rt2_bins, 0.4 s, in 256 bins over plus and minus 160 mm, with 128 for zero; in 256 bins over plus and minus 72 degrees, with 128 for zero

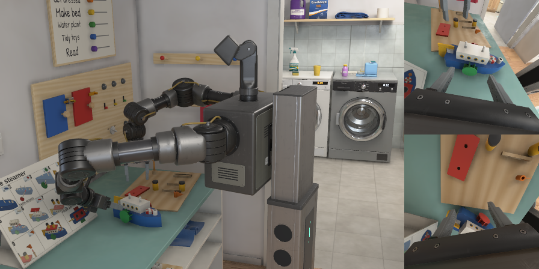R 583 -55 125, 0 1 -100, -78 -63 0, 72. L 529 181 103, -13 -83 -53, -99 15 0, 76. Base. Camera -526 1385 792, 46 -85 -26, -88 -48 -2

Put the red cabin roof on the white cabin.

0 165 83 106 127 128 88 80 128 128 128 128 128 128 78 128 128 128
